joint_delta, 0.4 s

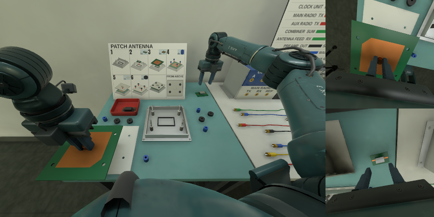R joints 100 43 -97 49 -84 94 -167, 586 -417 886, 0 1 -100, -13 -99 -1, 50. L joints 100 45 -81 129 106 -98 70, 319 140 916, 0 0 -100, -27 -96 0, 15. Torso joints 259. Base. Head -16 42. Camera 110 -23 1193, 71 -21 -67, -28 -96 0

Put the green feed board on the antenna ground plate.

R490491497489495490497500 L500500501500501500500485 B500500500 E501500
